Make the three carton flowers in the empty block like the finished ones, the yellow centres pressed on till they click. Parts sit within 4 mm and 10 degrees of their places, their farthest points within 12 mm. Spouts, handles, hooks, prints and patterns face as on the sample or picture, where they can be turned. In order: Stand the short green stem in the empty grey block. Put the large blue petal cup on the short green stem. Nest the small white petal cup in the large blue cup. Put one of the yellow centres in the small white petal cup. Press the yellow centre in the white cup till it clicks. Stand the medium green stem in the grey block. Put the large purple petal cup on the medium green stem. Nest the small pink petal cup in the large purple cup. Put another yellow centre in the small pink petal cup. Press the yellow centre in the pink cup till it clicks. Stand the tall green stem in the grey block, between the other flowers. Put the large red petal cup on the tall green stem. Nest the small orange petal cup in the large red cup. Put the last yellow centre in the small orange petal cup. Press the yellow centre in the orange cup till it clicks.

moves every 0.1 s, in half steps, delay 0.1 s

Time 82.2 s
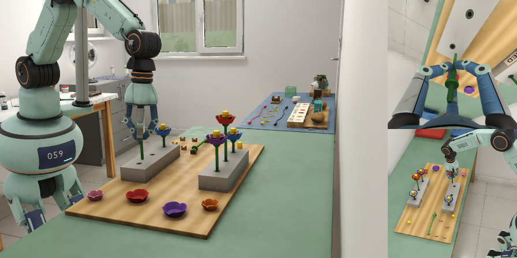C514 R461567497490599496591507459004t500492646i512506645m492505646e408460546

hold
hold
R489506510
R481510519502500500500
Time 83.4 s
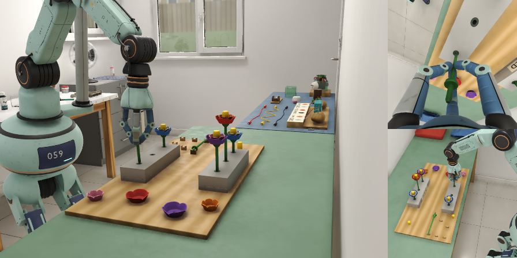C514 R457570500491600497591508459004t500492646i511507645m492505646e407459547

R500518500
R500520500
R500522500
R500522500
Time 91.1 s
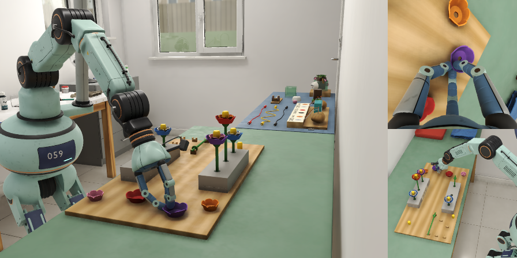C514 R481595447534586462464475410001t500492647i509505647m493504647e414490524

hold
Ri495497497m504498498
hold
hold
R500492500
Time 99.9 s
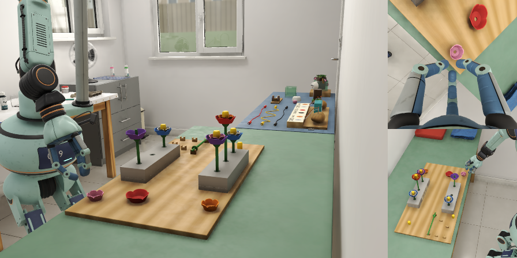C514 R425582469538590479498479402017t500483647i515509647m485508647e385456533

R508518497
R513536494
R515542492
R513538492
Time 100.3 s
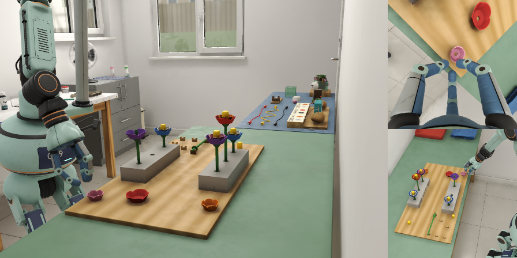C514 R427587468538590479498479402017t500484647i515509647m485508647e386459531

R511530494
R508522497
R508518497
R505514495
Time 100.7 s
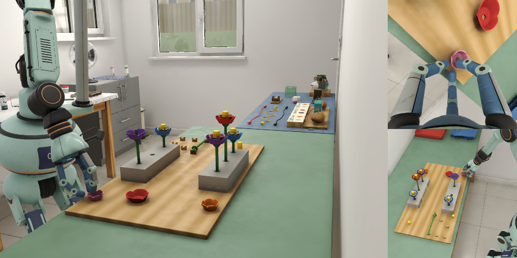C514 R429593467538590479498479402017t500484647i515509647m485508647e389464527

R504510497
Rt500499500i500500499
hold
Rm499500500
Rt500498501
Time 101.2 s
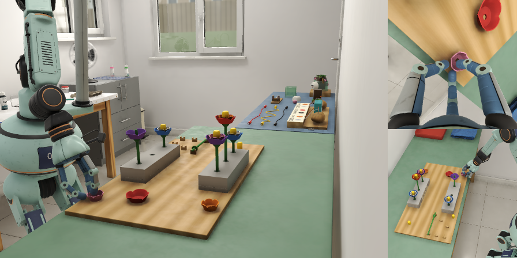C514 R430595467538590479498479402017t500484646i514509646m486508647e389465526

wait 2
Rt500503501i496498500m504497500
R500506500
Rt500504500i496498500m504497500
Rt500505500i496497500m505497500
R501506496t500505500i496497500m505498500
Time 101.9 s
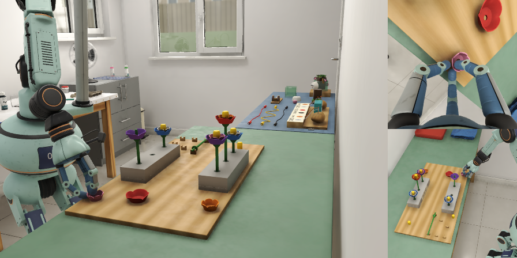C514 R430595468538590480498479402009t500487646i511507646m489506647e389465526

Rt500504500i496497500m505498500
Rt500504500i498499500m505497500
Rt500501499i497498498m503498498
Rt500502499i495497497m504497497
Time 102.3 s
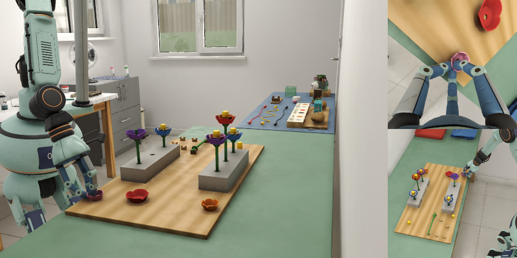C514 R430595467538590479498479402002t500492647i509505647m493504648e389465526

R502496498t500502498
R500486498
R500476500i495498498m504499498
R501472504
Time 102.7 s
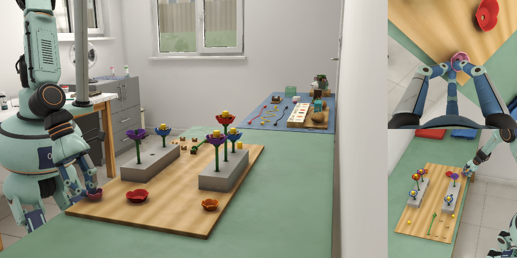C514 R430593467538590479498479402001t500491646i509504647m493503647e389465526

R506464513500498500500
R513456522
R521446535502496502500
R527440547502494502500
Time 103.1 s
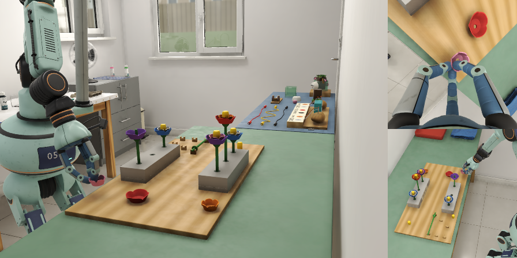C514 R432584470538590480499479402001t500491646i508504647m493504647e388459532

R530432552502494502500
R532428556502494502500
R532426554502494502500
R530430550503494504500
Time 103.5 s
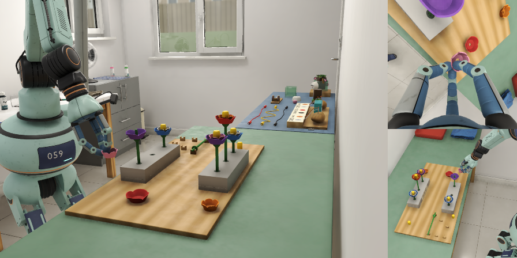C514 R439569482538591482504480402001t500491646i508504647m493504647e387450544

R527438545
R522448539502498502500
R516460530
R511472519502498500500
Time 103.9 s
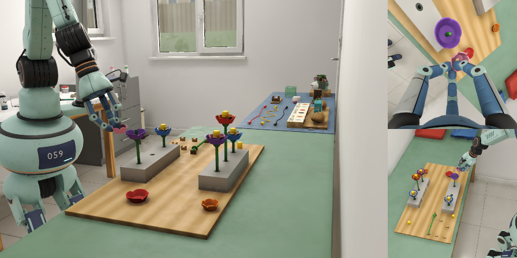C514 R444556491537592484506481402001t500491646i508504647m493504647e383443556

R507486509
hold
R500500500
hold
hold
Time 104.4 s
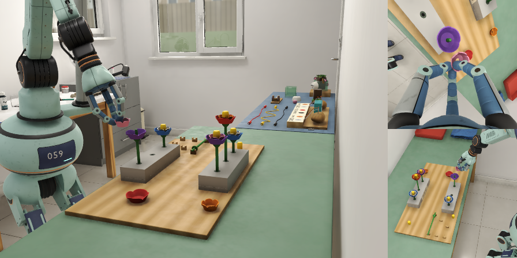C514 R445553493537592485507481402001t500491646i508504647m493504647e382441558

hold
R516504516498500500500
R531506530496500503500
R533508534
R529510530498500502500
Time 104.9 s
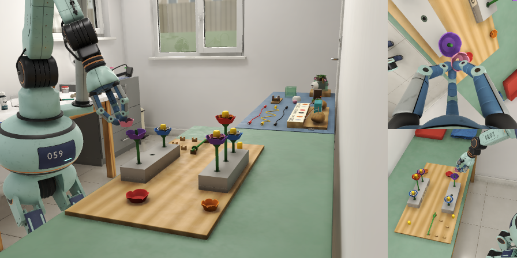C514 R448554496536592484507480402001t500491646i508504647m493504647e383441560

R517510520
R510508511
hold
R502504502
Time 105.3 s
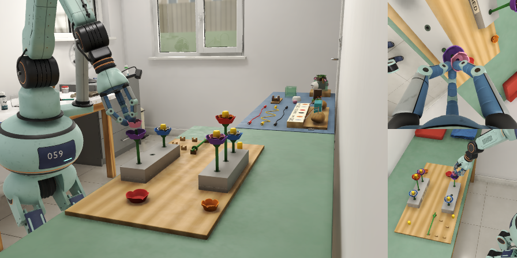C514 R453556501535592483507479402001t500491646i508504647m493504647e385442560

R501506504
R501508504i495498497m503498498
R500512500
R499514496
